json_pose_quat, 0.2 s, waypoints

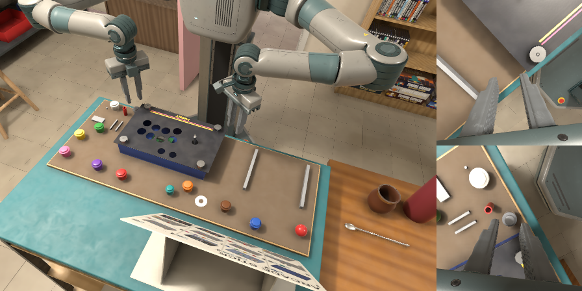R 448 -176 97, 0 0 -100, -79 62 0, 32. L 452 208 111, 0 0 -100, -55 -83 0, 32. Base. Camera 1128 320 825, -62 -15 -77, -32 94 8
{"right": {"position": [0.448, -0.176, 0.097], "rotation": [0.001, 0.439, -0.899, 0.001], "gripper": 0.032}, "left": {"position": [0.452, 0.208, 0.111], "rotation": [0.002, 0.957, -0.289, 0.001], "gripper": 0.032}, "base": [0.000, 0.000, 0.000]}

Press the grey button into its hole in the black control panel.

{"right": {"position": [0.447, -0.175, 0.089], "rotation": [0.001, 0.438, -0.899, 0.001]}, "left": {"position": [0.451, 0.208, 0.111]}}
